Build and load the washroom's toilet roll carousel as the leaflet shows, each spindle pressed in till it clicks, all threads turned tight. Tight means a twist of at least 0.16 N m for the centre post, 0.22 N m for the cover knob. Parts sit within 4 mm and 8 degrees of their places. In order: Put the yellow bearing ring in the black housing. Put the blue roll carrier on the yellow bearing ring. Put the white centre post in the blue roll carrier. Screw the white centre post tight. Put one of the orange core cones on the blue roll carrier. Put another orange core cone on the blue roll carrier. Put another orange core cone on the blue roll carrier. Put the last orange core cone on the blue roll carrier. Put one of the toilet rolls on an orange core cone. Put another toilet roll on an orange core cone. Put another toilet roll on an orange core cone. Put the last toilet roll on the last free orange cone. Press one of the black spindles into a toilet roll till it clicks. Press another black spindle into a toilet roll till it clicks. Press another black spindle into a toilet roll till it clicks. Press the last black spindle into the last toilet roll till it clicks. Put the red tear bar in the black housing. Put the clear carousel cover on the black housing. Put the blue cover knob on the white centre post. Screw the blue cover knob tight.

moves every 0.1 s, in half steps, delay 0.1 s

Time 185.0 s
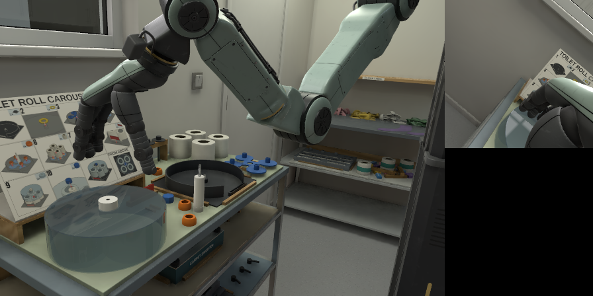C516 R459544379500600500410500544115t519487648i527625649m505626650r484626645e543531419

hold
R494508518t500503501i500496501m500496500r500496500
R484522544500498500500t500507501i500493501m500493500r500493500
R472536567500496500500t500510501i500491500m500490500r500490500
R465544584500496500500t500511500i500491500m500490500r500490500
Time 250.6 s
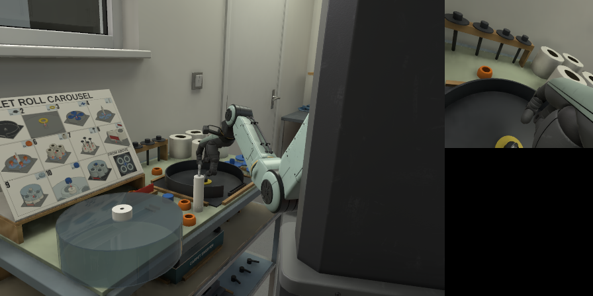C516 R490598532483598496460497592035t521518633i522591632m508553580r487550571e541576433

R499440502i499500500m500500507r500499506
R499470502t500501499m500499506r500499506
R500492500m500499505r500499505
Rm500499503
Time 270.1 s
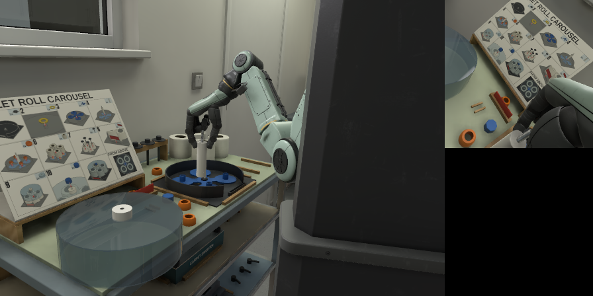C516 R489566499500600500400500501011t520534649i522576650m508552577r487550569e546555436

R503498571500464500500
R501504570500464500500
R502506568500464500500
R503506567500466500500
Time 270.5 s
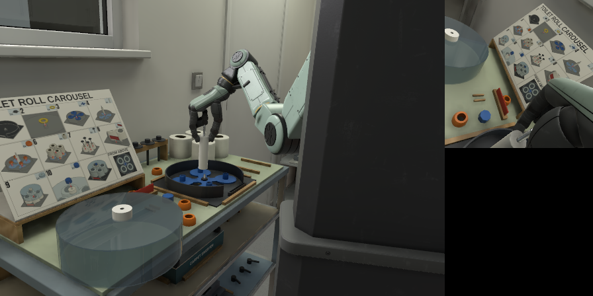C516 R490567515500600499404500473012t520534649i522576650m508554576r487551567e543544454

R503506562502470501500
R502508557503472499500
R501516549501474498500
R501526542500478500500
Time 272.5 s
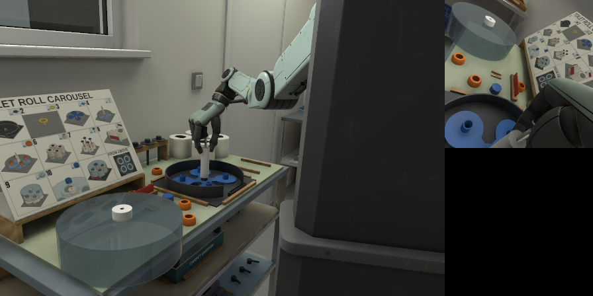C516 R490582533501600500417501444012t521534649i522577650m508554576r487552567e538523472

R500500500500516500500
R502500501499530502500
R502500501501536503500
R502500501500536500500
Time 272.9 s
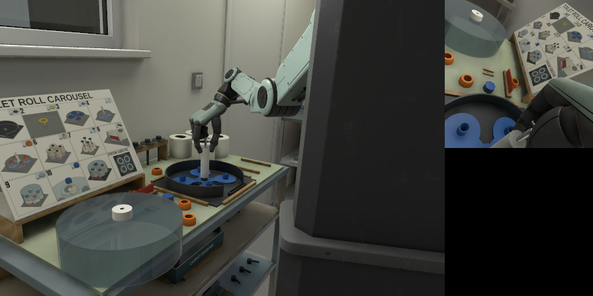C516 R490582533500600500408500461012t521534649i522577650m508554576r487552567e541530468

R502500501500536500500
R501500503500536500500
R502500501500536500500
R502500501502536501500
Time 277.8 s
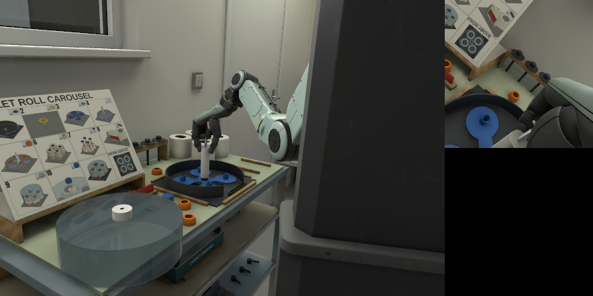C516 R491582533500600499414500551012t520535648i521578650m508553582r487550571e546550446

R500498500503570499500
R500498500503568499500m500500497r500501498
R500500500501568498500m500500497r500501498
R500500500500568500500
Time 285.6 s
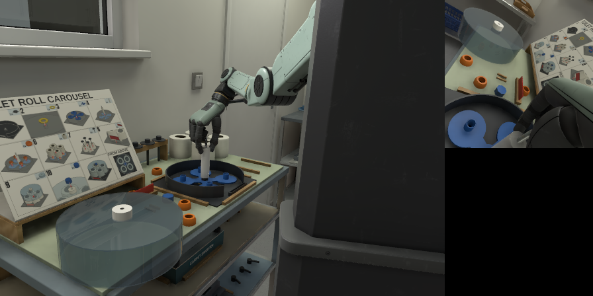C516 R491582532500600500416500445013t519534649i521577650m508553588r487549578e540527470

R500500500500556500500t503519495i503482494m500500496r500500497
R502500501502564501500m500500496r500500497
R503500499502568501500t502519495m500500496r500500497
R503500499502574501500m500500496r500501497
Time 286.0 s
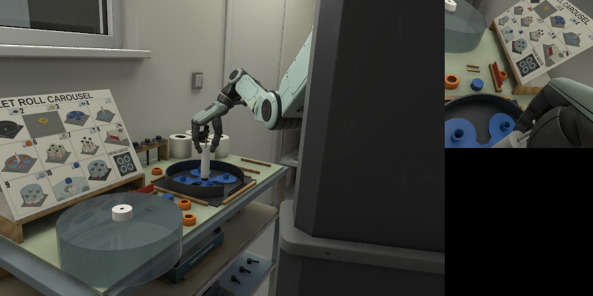C516 R491582533501600500401501487012t519534649i521577650m508553584r487548574e544540459

R501500498502578501500m500500496r500501497
R501500498502578501500
R501500498502574501500m500500497r500501497
R501500498502572501500m500500497
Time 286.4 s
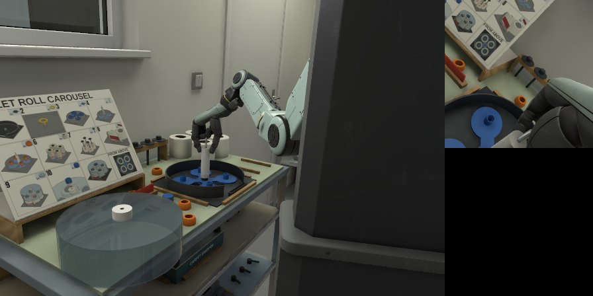C516 R491582533500600500410500544012t519535649i521577650m508554580r487549570e546551444

R501500498501572498500
R500500500501570498500t503518495m500500498r500502499
R500500500503568499500
R501498498503568499500
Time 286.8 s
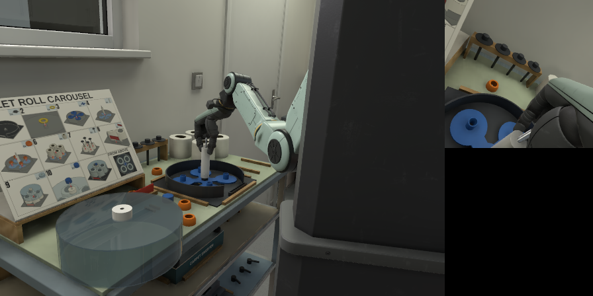C516 R491582533500600499447500585012t519535649i521578650m508554577r487551568e544555435

R501498498501568498500
R500500500501568498500
R500500500501568498500
R501498498500570500500
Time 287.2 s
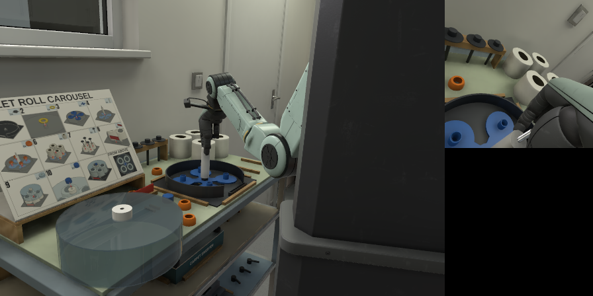C516 R491582533500600500496500600012t520535649i521578650m508554576r487552568e538554433

R500498500498574499500
R500500500498576499500
R501498498501576498500
R501498498501576498500
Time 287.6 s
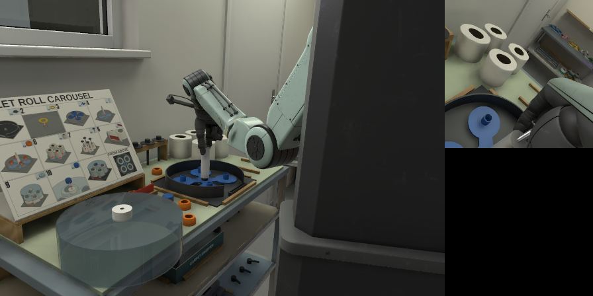C516 R491582533499600500551500586012t520535649i521578650m508554576r487552568e528548439

R500498500498578499500
R500498500498578499500
R501498498500554500500
R501498498500522500500
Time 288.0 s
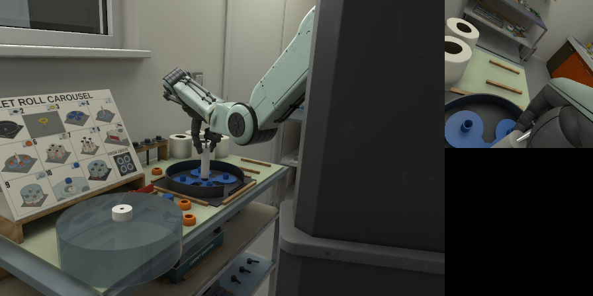C516 R491582533500600500590500544012t520535649i521578650m508554576r487552568e518537449

Rt503517495i502482495
Rt503511497i501488497m500501499r500500499
Rt502509498i501490498
Rt500504499i500495499m501500500r499500500
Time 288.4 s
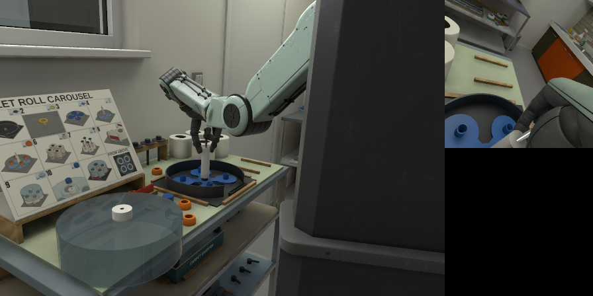C516 R491582533500600500592500539013t521534649i521578650m508554576r487552567e518536450

Rt499500500i501500500m500499501r500500501
Rt499500500
Rt499500500i500501500
Rt499500500
Rt499499499i499502499
Rt499498499
Ri500502499
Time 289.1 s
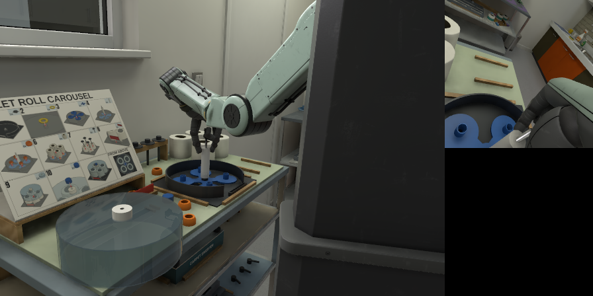C516 R491582532500600500592500540016t520532649i521581650m508553576r487552568e518536449

Rt500499500i500501500m500500502r500499502
Rm500499507r500498505
Rm500498509r500497508
R500500500500498500500t499500500i499500500m500499509r500498508
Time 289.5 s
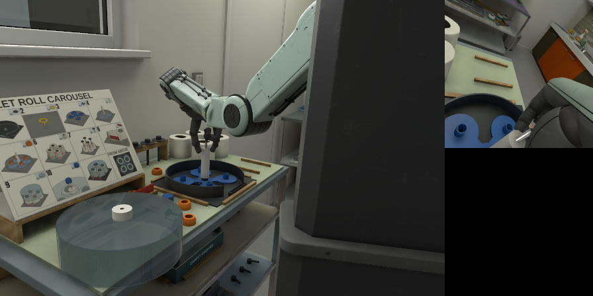C516 R491582532500600500592500540018t520531648i521582650m508552581r487550571e518536449

R500500500500476500500m500499504r500499506
R500500500500446500500m500500503
R502500501500428500500m500501503
R502500501500422500500m500502503
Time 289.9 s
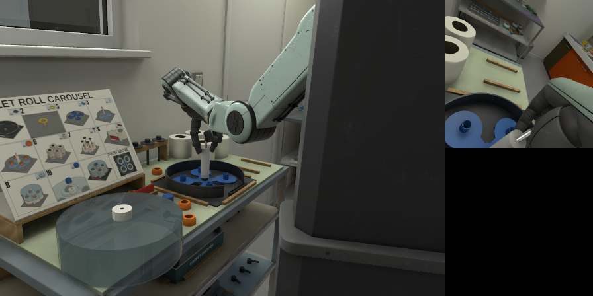C516 R491582532500600500577500563017t519531648i520582650m508551587r487549579e524544443

R500500500500422500500
R500500500502424501500
R500502500502426501500
R502502501500428500500
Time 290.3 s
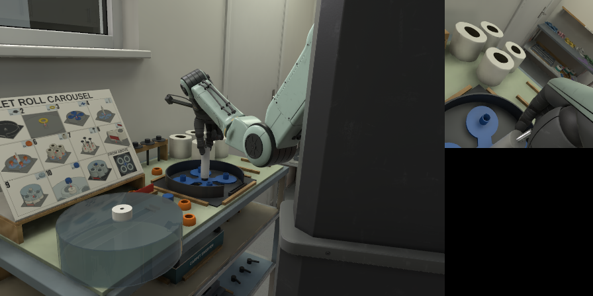C516 R491582533500600500535500594018t519531648i520582650m508553589r487549579e532551436

R500500500499428502500
R500500500499430502500
R500500500500432500500m500500499
R501502498500434500500
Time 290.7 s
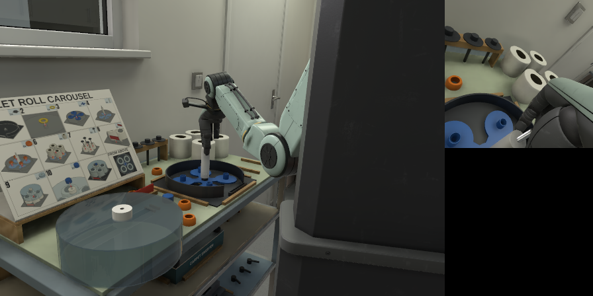C516 R491582533500600500480500598018t519531648i520582650m508553590r487549579e541555433

R500500500499434502500
R500500500499432502500
R500500500500430500500
R500500500500428500500
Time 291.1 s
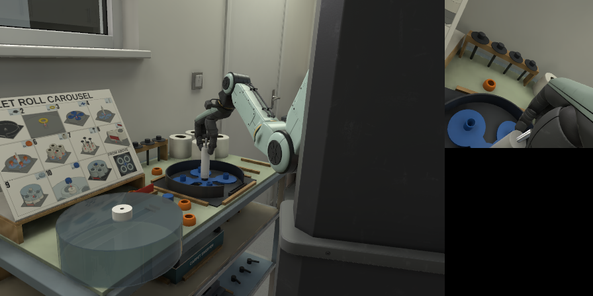C516 R491582533500600500429500570018t519531648i520582650m508553588r487549579e545553440

R500500500500428500500
R500500500500426500500
R500500500498424499500m500499500
R498500499498424499500
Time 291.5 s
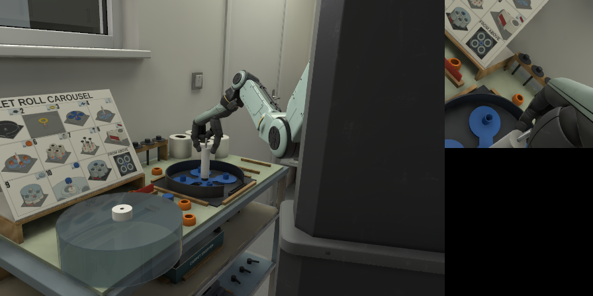C516 R491582533500600501402500520018t519531648i520582650m508553588r487549579e545545453

R500498500499428502500
R501498498500430500500
R501498498500436500500m499500500
R499498497500444500500
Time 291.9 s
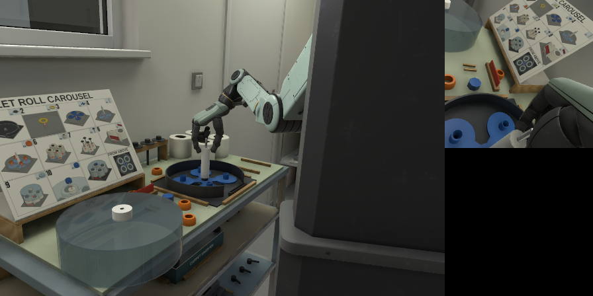C516 R491582533500600500406500465017t519531648i520582650m508552589r487549579e541531467

R501500498500452500500
R500500500501456498500
R500498500501458498500m500501500
R501498498500468500500
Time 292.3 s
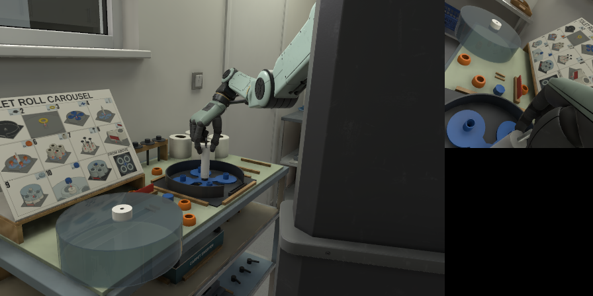C516 R491582533500600500425500433017t519531648i520582650m507552588r487549579e536517476

hold
Rm501500500
R500500500501500498500
R500500500
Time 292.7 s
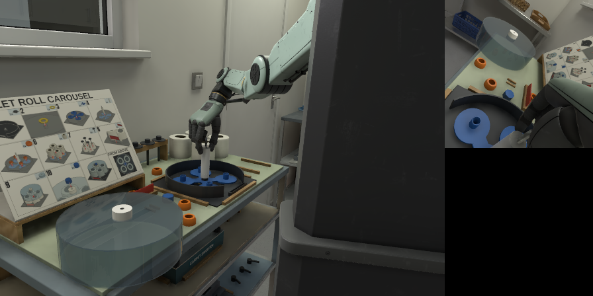C516 R491582533500600500433500426018t519531648i520582650m508553588r487549579e535514478

Rt500499500i500501500m500500501r500500501
Rt500503500i500497500
R501500498500502500500i500496500
R502500501500514500500t500504500
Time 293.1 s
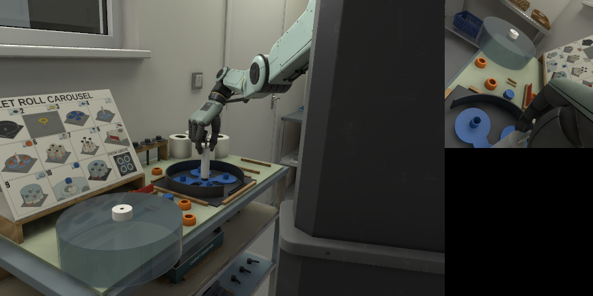C516 R491582533500600500433500426016t519532648i520581650m508552589r487549580e535514478

R502500501500532500500t500499500i500496500
R501500498502542501500t501500500i500499500
R501500498501546503500t501506499i501493498m500500499r500500498
R500500500499548502500t501514497i502487496m500500496r500500496
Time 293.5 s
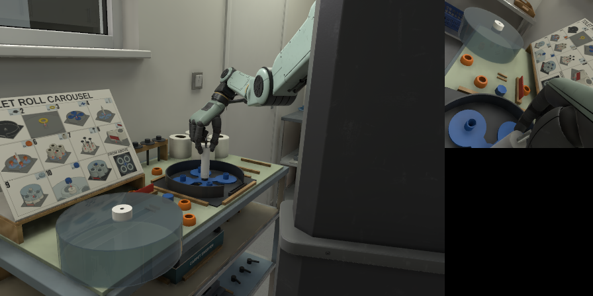C516 R491582533501600501416501445015t519532648i520579650m508552589r487549580e540527470

R500500500500556500500t502517495i503484495
R502500501502564501500m500500496r500500496
R503500499502568501500t502515496i502486496m500500496r500500497
R501500498502574501500t502516496i502484496m500500496r500500497
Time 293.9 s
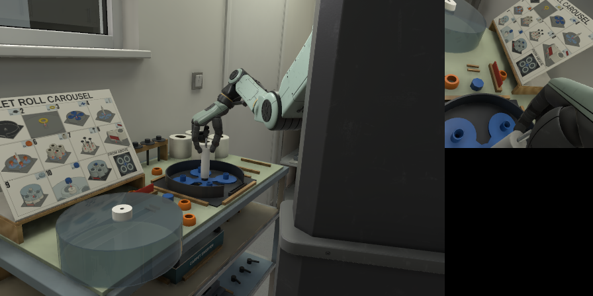C516 R491582533500600500401500487012t519534648i521577649m508553585r487549575e544540458

R501500498502576501500m500500496r500501497
R501500498502576501500m500500496r500501497
R501500498500574500500i502484495m500500496r500501497
R501500498501574498500
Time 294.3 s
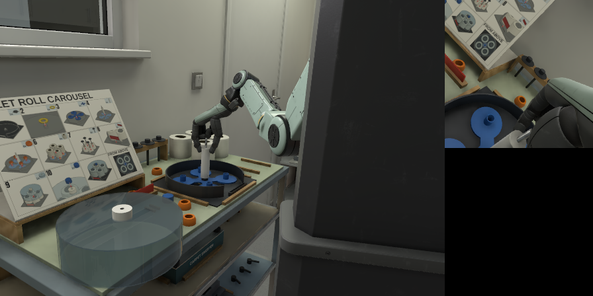C516 R491582533500600500410500544012t519535648i521578650m508553580r487550571e546551444

R501500498501572498500m500500497r500501497
R501500498503568499500
R500500500501568498500
R500500500501568498500
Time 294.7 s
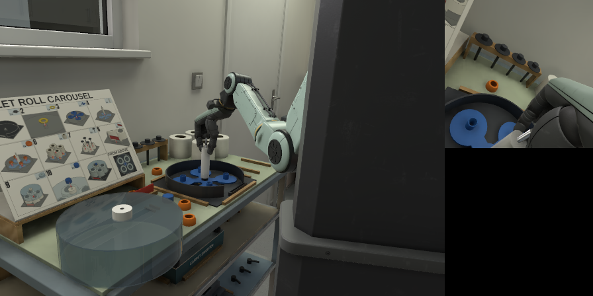C516 R491582533499600500446500584012t519535648i521578650m508553577r487551568e544555435

R500500500501568498500
R501500498501568498500
R500500500499570497500
R500500500498570499500
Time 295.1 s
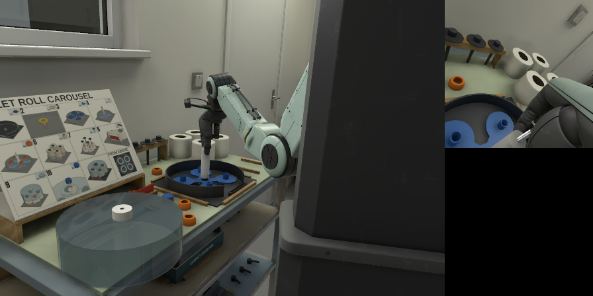C516 R491582533499600500497500600012t519535648i521578650m508553577r487551568e538554434

R501500498500572500500
R501500498501576498500
R500498500499576497500
R500498500498578499500
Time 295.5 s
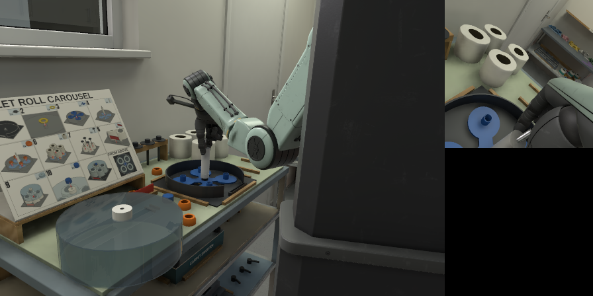C516 R491582533500600501551500586012t520535648i521577650m508553577r487551568e528548439

R500500500500578500500
R500498500500576500500
R501498498498554499500t503516496m500501499r500501500
R501498498498522499500
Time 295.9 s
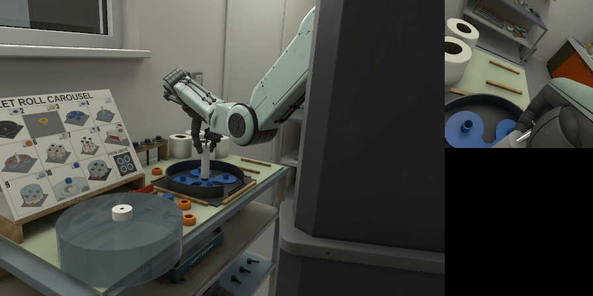C516 R491582533500600501590500544012t519534648i521577650m508553577r487551568e518537449

Rt503515496i501485496
Rt502510498i500490498
Rt501506499i500495499
Rt500503499i501497499
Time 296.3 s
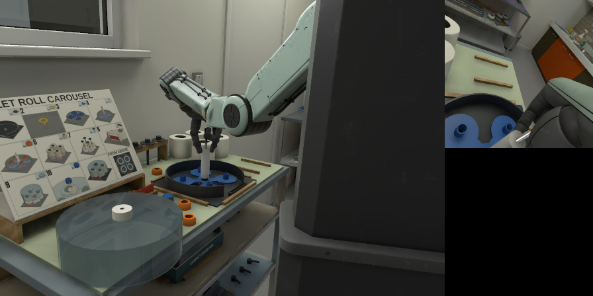C516 R491582533500600500592500539013t521534648i520578650m508554576r487552568e518536450

Rt499500500i501500500
R500500500
Rt499500500i500500499
Rt500499500i500500499
Ri500501500
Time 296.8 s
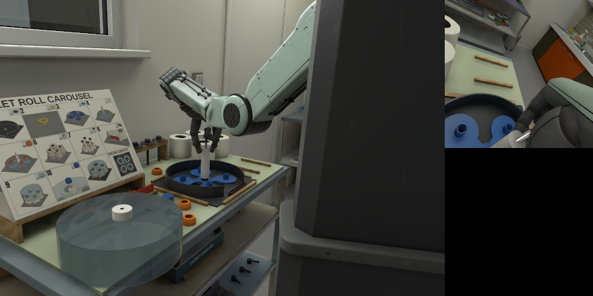C516 R491582533500600500592500540016t521532649i521580649m508554576r487552568e518536450

Rt500499499
hold
Rm500500502r500499501
R500500500500498500500t499499501i499501500m500499506r500498506
R500500500500476500500m500498509
R500500500502446501500m500498509r500499507
